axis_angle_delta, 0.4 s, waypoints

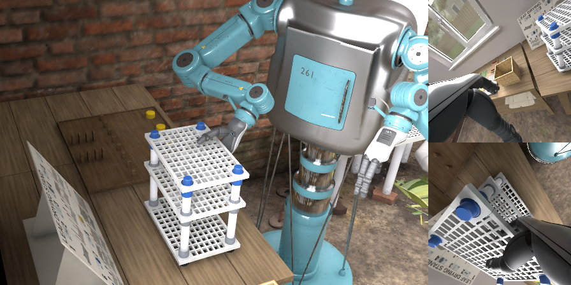R 490 -154 259, 95 -32 -3, 3 17 -98, 43, tips 15 17 125, 21 76 126, 4 75 126. L 387 272 310, 0 0 -100, -100 0 0, 96, tips 15 12 123, 21 -106 124, 4 -106 125. Base. Camera 1481 524 1037, -71 -46 -53, -58 81 7

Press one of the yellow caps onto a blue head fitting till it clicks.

right position: -10.0 3.5 -1.1; rotation: 0.18 0.91 -0.38 24.7; gripper: 5.2; thumb: 0.0 -0.5 0.0; index: -0.1 0.5 0.0; middle: 0.0 0.6 0.0
left position: 0.0 0.0 0.0
base: 0.0 0.0 0.0
